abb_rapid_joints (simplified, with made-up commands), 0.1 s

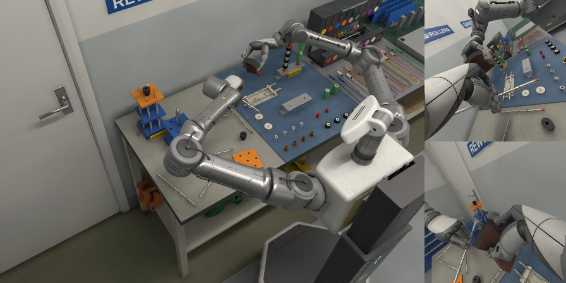R joints 80 53 -50 94 114 -51 44, 673 -12 276, -40 69 -61, 87 50 0, 36, tips 13 20 135, 25 73 136, 7 71 136, -11 78 132. L joints 100 75 -85 122 105 -30 2, 604 102 213, 14 -23 -96, -40 87 -27, 0, tips 18 -43 123, 19 -59 124, 7 -48 68, -11 -47 60. Torso joints 568. Base. Camera -315 826 1362, 52 -34 -78, -54 -84 1
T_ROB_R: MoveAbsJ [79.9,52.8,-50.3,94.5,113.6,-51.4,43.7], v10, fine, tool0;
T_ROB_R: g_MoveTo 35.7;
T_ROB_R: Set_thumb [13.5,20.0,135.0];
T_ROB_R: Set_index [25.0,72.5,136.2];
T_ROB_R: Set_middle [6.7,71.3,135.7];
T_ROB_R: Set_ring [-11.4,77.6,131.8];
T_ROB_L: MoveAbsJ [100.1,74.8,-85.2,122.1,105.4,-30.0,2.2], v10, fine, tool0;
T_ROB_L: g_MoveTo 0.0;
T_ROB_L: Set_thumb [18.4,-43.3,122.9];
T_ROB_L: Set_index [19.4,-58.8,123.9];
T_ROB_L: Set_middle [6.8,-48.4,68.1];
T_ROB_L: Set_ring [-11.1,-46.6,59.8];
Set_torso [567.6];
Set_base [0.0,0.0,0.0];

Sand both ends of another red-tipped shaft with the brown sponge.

T_ROB_R: MoveAbsJ [78.4,52.7,-50.0,94.3,113.8,-50.9,42.4], v60, fine, tool0;
T_ROB_R: g_MoveTo 20.6;
T_ROB_R: Set_thumb [14.7,28.2,134.7];
T_ROB_R: Set_index [24.6,69.4,135.2];
T_ROB_R: Set_middle [6.6,67.8,134.6];
T_ROB_R: Set_ring [-11.8,75.7,131.4];
T_ROB_L: MoveAbsJ [100.5,75.9,-89.7,128.2,76.1,-30.1,41.5], v300, fine, tool0;
T_ROB_L: Set_thumb [21.4,-71.1,106.8];
T_ROB_L: Set_index [25.5,-33.3,104.1];
T_ROB_L: Set_middle [6.8,-48.6,68.5];
T_ROB_L: Set_ring [-11.1,-46.6,59.7];
